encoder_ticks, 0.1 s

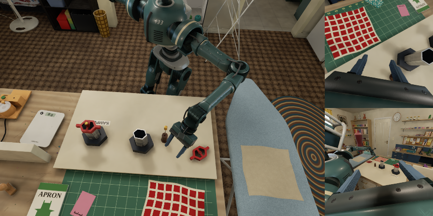R joints -4 77 55 119 -26 69 -43, 288 -261 515, 27 96 -12, 94 -24 24, 110. L joints 57 93 -61 91 -89 51 0, 473 577 177, 57 3 -82, 4 -100 -1, 63. Torso joints 464. Base. Camera 716 764 980, -37 -40 -84, -76 65 2
2004,2928,2669,3400,1757,2831,1558,110,2702,3108,1352,3079,1037,2633,2051,63,464,0,0,2048

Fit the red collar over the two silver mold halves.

2004,2928,2669,3400,1756,2831,1558,110,2674,3160,1329,3126,972,2590,2204,66,464,0,0,2048
